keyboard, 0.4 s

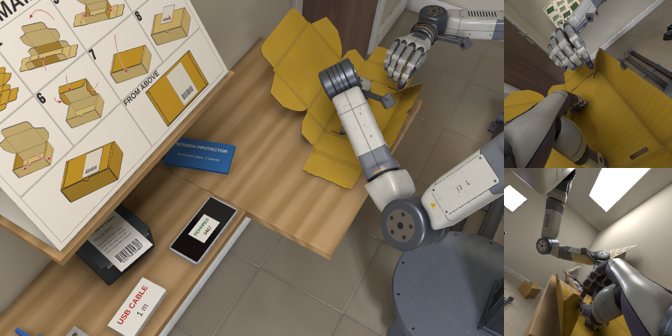R 353 921 968, -45 55 -71, -29 -84 -46, 28, tips 15 27 124, 21 70 125, 4 69 125, -12 70 122, -27 72 109. L 241 974 915, 0 100 3, -50 3 -87, 96, tips 15 10 123, 21 -104 125, 4 -106 125, -13 -105 122, -28 -102 104. Base. Camera 1809, 0 79 61, 100 0 0

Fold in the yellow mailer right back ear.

R> a8 r3 w57 z2 thumb 1 -1 1 L> x11 middle 0 1 0
